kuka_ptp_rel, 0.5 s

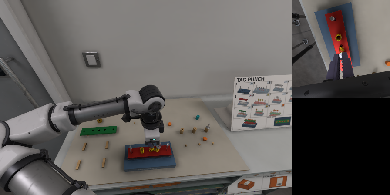R joints -64 101 73 142 -111 -92 11, 518 -46 1016, -1 -1 -100, 100 0 -1, 7. Torso joints 657. Base. Head -5 39. Camera 255 -7 1460, 78 -7 -63, -8 -100 0

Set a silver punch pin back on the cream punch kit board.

PTP_REL {A1 0.04, A2 -0.33, A3 0.53, A4 0.18, A5 0.60, A6 0.08, A7 -0.10}
GRIP(0.0)
SET_base({forward 0.0, left 0.3, turn_left 0.02})
